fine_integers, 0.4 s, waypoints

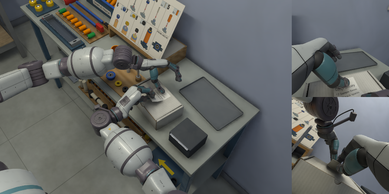R 728 0 962, 83 -9 -56, 56 -2 83, 0, tips 21 48 153, 30 66 155, 5 65 155. L 851 -12 955, 11 -64 -76, -96 13 -24, 74, tips 24 -11 154, 30 -106 155, 6 -106 155. Base. Camera 235 -541 1895, 41 46 -79, 75 -67 0
72834,28,96189,16657,15559,7993,0,2124,4823,15339,2969,6553,15453,527,6451,15496,85142,-1235,95517,16738,-20786,8531,7409,2421,-1139,15354,3002,-10593,15460,607,-10582,15458,0,0,0

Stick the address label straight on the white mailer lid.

73171,-4,95843,18662,17319,6237,0,2177,5394,15169,2915,6110,15383,565,6101,15329,85175,-1289,94477,16801,-20785,8550,7681,1981,-872,15304,2994,-10564,15455,611,-10573,15458,4,-15,-1
